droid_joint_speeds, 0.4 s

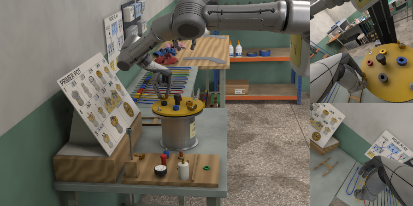R joints 71 95 -71 114 -105 52 -136, 562 -372 302, 0 0 -100, 100 1 0, 44, tips 14 20 134, 26 81 135, 7 81 136, -11 44 71. L joints 95 23 -121 54 -15 74 57, 623 -19 188, 0 0 -100, 80 61 1, 5, tips 16 -36 134, 16 -68 136, 7 -47 75, -11 -44 66. Torso joints 811. Base. Camera 365 1464 687, 18 -92 -34, -98 -17 -6

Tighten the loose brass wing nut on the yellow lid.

[0.00, 0.00, 0.00, 0.00, 0.00, 0.00, 0.00, 0.57, 0.000, 0.000, 0.000, 0.000, 0.000, 0.000, 0.000, 0.000, 0.000, 0.000, 0.000, 0.000, 0.10, 0.13, 0.04, 0.17, -0.02, -0.03, 0.09, 0.88, -0.002, 0.012, 0.000, -0.001, -0.014, 0.000, 0.001, 0.002, 0.006, 0.000, 0.001, 0.007, 0.000, 0.000, 0.000, 0.000]
